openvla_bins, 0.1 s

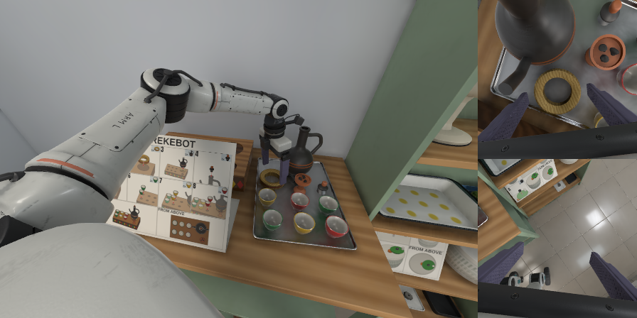R 436 187 53, 21 69 69, 57 49 -66, 128. L 134 45 677, 11 77 63, 39 55 -74, 113. Base. Head 40 37. Camera 498, 0 -80 -60

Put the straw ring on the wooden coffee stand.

128 128 128 128 128 128 255 127 134 133 128 128 128 224 128 128 128 128 128
